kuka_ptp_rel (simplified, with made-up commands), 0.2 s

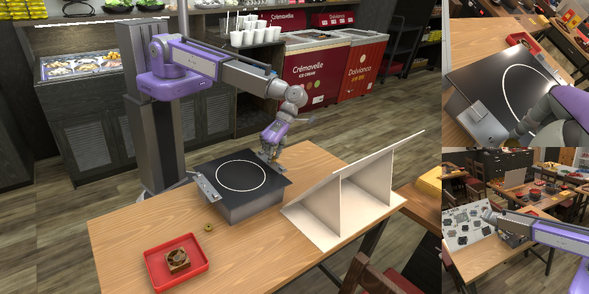R joints -4 84 190 -36 -91 100, 720 -63 114, -1 0 -100, -8 -100 0, 9, tips 16 26 122, 16 69 123, 7 33 70, -7 29 64, -17 31 56. Torso joints 706. Base. Camera 1140 -759 668, -59 60 -54, 71 70 0

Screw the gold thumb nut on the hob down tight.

PTP_REL {A1 1.34, A2 -0.49, A3 -44.1, A4 1.31, A5 15.63, A6 -20.43}
GRIP(18.6)
SET_thumb({thumb_x -0.8, thumb_y -3.8, thumb_z -0.9})
SET_index({index_x -0.7, index_y 2.0, index_z 0.0})
SET_middle({middle_x 0.0, middle_y 1.0, middle_z 10.1})
SET_ring({ring_x -1.1, ring_y 1.0, ring_z 7.1})
SET_little({little_x -1.1, little_y 0.0, little_z 4.7})
